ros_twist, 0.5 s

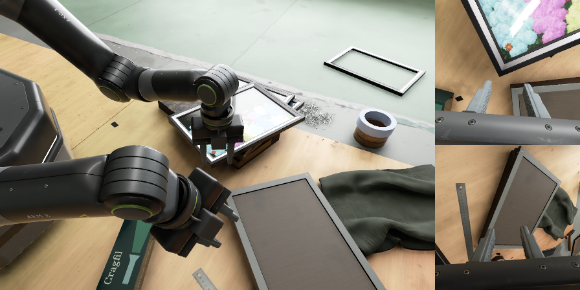R 662 137 216, 31 40 -86, 20 86 47, 40. L 543 336 133, -1 0 -100, 83 56 0, 50. Camera 771 -75 647, -34 62 -70, 88 48 0

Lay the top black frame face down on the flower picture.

right_twist: {linear: {x: 0.058, y: 0.023, z: -0.041}, angular: {x: 0.55, y: -0.21, z: -0.42}}
right_gripper: {position: 0.040}
left_twist: {linear: {x: 0.054, y: -0.030, z: -0.029}, angular: {x: 0.00, y: 0.00, z: -0.68}}
left_gripper: {position: 0.050}
